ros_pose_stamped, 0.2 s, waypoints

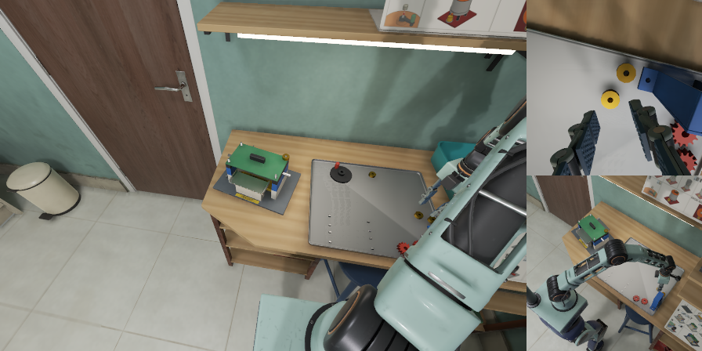R 478 -366 91, 0 1 -100, -89 -46 0, 39. Base. Camera -4 146 738, 63 9 -77, 14 -99 0
pose: {position: {x: 0.4777, y: -0.3662, z: 0.0907}, orientation: {x: -0.855, y: 0.519, z: 0.003, w: 0.003}}
gripper: {position: 0.0391}
base: {forward: 0.0000, left: 0.0000, turn_left: 0.000}

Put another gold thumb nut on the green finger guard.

pose: {position: {x: 0.4807, y: -0.3661, z: 0.0796}, orientation: {x: -0.853, y: 0.522, z: 0.003, w: -0.001}}
base: {forward: -0.0001, left: 0.0001, turn_left: 0.000}
